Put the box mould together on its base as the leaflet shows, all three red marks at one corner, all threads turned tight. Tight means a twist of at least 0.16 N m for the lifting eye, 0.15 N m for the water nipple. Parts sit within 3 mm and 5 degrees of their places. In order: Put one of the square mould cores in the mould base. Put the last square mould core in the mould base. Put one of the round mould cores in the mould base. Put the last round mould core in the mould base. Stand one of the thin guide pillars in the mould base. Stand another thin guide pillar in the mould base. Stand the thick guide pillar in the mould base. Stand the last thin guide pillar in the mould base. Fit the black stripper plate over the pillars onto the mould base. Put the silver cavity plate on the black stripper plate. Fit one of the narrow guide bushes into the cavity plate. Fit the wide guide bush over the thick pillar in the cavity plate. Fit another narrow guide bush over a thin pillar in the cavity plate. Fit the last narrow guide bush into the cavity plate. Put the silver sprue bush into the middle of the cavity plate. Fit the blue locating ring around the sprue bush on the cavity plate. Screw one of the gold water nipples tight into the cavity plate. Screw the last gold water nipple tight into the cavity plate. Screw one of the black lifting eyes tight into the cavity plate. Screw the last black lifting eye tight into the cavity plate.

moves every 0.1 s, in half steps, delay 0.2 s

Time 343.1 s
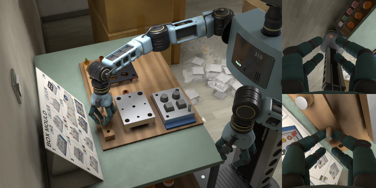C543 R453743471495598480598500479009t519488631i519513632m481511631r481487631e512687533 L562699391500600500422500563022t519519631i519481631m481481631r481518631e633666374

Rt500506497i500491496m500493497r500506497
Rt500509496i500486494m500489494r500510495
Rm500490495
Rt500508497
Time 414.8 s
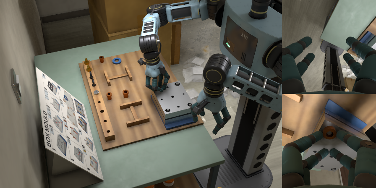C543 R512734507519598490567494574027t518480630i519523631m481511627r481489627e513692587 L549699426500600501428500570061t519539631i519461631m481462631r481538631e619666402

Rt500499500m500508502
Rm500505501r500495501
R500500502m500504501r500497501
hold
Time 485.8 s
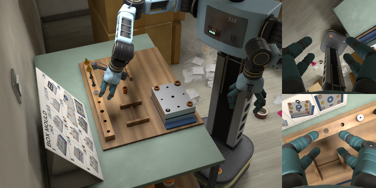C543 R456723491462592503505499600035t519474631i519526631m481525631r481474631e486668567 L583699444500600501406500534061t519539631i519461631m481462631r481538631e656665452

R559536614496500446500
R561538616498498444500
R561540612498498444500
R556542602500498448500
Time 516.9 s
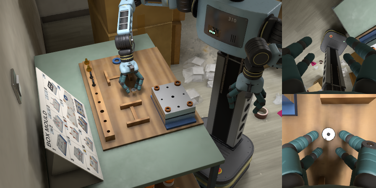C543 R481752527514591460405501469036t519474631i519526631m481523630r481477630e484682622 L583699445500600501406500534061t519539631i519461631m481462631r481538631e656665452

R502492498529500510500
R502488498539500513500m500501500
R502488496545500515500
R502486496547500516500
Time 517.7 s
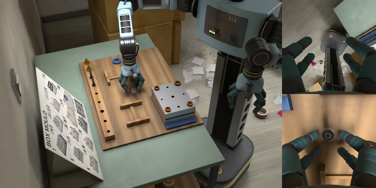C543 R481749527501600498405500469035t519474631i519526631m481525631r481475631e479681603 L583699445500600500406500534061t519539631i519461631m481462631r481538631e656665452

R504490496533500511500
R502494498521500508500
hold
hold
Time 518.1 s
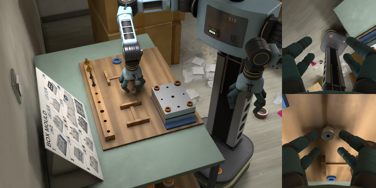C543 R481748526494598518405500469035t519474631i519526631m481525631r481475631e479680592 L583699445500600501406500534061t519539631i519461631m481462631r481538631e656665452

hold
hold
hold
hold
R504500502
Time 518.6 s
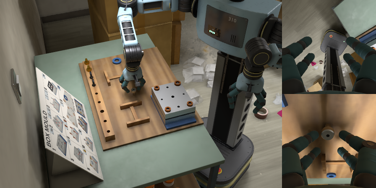C543 R481748526493598520405500469035t519474631i519526631m481525631r481475631e479680591 L583699445500600501406500534061t519539631i519461631m481462631r481538631e656665452

R504500504500502498500t500505500i500494500m500494500r500505500
R504500504t500511500m500490500
Rm500495500r500505500
Rt500505500i500494500m500495500r500505500
Rt499500500i500494500m500497500r500505500
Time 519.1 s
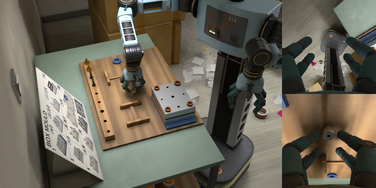C543 R482748526494598520405500470022t519482631i519521631m481519631r481479631e479680591 L583699445500600501406500534061t519539631i519461631m481462631r481538631e656665452

Rt500501500i500498499m500499500r500501500
Rt500506498i500494497m500495498r500505498
Rt500510497i500489496m500490496r500510496
Rt500511496i500485495m500487495r500513495
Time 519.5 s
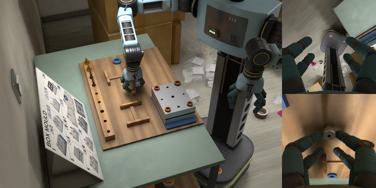C543 R482748526494598520405500470021t518483631i519519631m481516631r481482631e479680591 L583699445500600501406500534061t519539631i519461631m481462631r481538631e656665452

Ri500485494
Rt500510496i500484494
hold
hold
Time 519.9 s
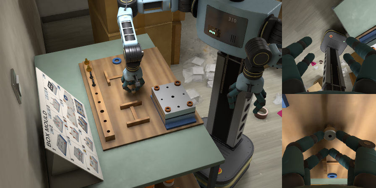C543 R482748526494598520405500470018t518485631i519519631m481506627r481493627e479680591 L583699445500600501406500534061t519539631i519461631m481462631r481538631e656665452

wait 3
R500498502
hold
hold
R500484504
R500470504
R502450502
R506436500e502470498
R517426493500502500500
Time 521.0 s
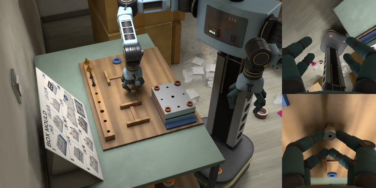C543 R482746527494598520405500470018t518485630i519519631m481506627r481493627e479678591 L583699445500600501406500534061t519539631i519461631m481462631r481538631e656665452

R533426483500506502500
R556430470500510502500
R577436458500514502500
R596440448500516500500
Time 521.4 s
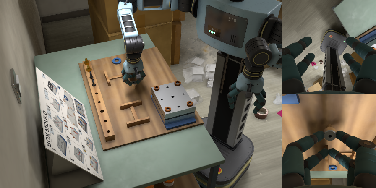C543 R485734525494598519404500472018t518485630i519519631m481506627r481493627e479673589 L583699445500600501406500534061t519539631i519461631m481462631r481538631e656665452

R610442443500518500500
R616444439498520500500
R618446439498520502500
R616450439498520502500
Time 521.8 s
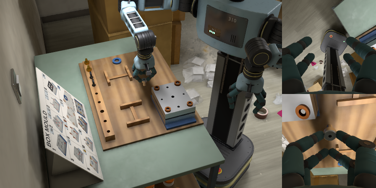C543 R500725516495598520402499480018t518485630i519519631m481506627r481493627e482670577 L583699445500600501406500534061t519539631i519461631m481462631r481538631e656665452

R608458443498518500500e545474410
R593478453498516500500
R573500464498512500500
R548528476498508500500
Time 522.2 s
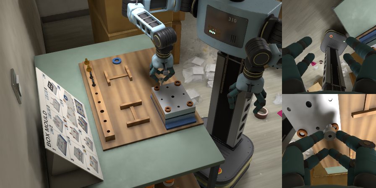C543 R518717506496598520400497491018t518485630i519519631m481506627r481493627e488666563 L583699445500600501406500534061t519539631i519461631m481462631r481538631e656665452

R527550488
R512556495
R504548502
R502530504
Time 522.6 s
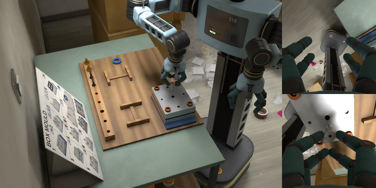C543 R526721502496598520400497496018t518485630i519519631m481506627r481493627e491668558 L583699444500600501406500534061t519539631i519461631m481462631r481538631e656665452

hold
hold
hold
hold
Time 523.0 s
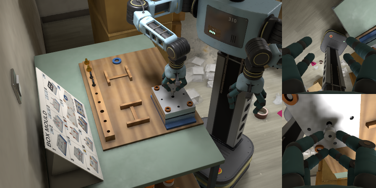C543 R526727502496598519400497496018t518485630i519519631m481506627r481493627e491670558 L583699445500600501406500534061t519539631i519461631m481462631r481538631e656665452

hold
Ri499484494
R498500502i499484494
Ri499484494
Ri499484494
Ri499484494
R500498504i499484494
Ri499484494
Ri499484494
R500500504i499484494
R500504504i499484494
R500508504i498484494
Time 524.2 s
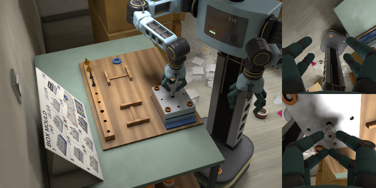C543 R526727502497598519400497496018t518485630i519519631m481506627r481493627e491670558 L583699445500600501406500534061t519539631i519461631m481462631r481538631e656665452

R500510504i498484494
R500510504i498484494
R500510502i498484494
R500508502i498484494
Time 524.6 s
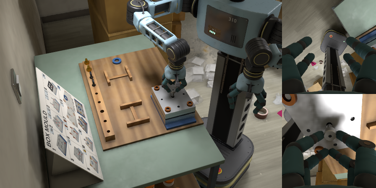C543 R526728502497598519400497496018t518485630i519519631m481506627r481493627e490671558 L583699445500600501406500534061t519539631i519461631m481462631r481538631e656665452

Ri498484494
Ri498484494
Ri498484494
Ri498484494
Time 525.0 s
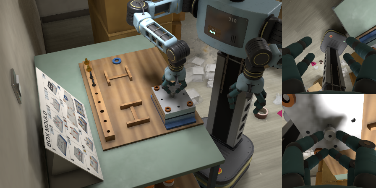C543 R526729502497598519400497496018t518485630i519519631m481506627r481493627e491671558 L583699445500600501406500534061t519539631i519461631m481462631r481538631e656665452

R500498504i498484494
Ri498484494
R500504504i498484494
R500508504i498484494
R500512504i498484494
R500514502i498484494
R500514502i498484494
R500514502i498484494
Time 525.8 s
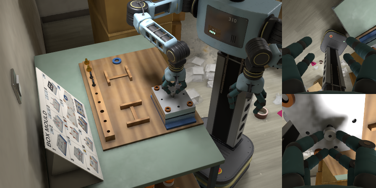C543 R526731502496598519400497496018t518485630i519519631m481506627r481493627e490672558 L583699445500600501406500534061t519539631i519461631m481462631r481538631e656665452

R500514504i498484494
R500512504t500505499i499492498m500498500r500502500
Rt500499500i500499500m500499500r500499500
Rt500498500i500502500m500502500r500498500
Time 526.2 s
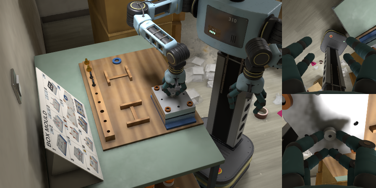C543 R526733502497598519400497496018t518485630i519519631m481506627r481493627e490673558 L583699445500600501406500534061t519539631i519461631m481462631r481538631e656665452

Rt500496500i500504500m500504500r500496500
Rt500493500i500506499m500511501r500491501
Rt500492500m500513502r500489502
Rt500493500i500501500m500512503r500490503
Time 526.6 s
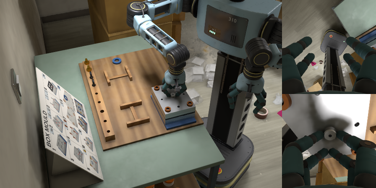C543 R526734502497598519400497496024t518482631i519522631m481508627r481490627e490673558 L583699445500600501406500534061t519539631i519461631m481462631r481538631e656665452

Rt500495500m500508502r500492502
Ri500498500m500505502r500495502
Rt500498501m500503501
Rm500502501
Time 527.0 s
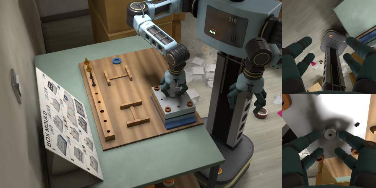C543 R526734502497598519400497496034t518475630i519525631m481521630r481479630e490673558 L583699445500600501406500534061t519539631i519461631m481462631r481538631e656665452

Rr500499500
Rt500500501
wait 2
R498490504t501501500
R495478508500502502500
R486464521500504502500
R473456536498506500500t500495499i500506500m500507500r500494500
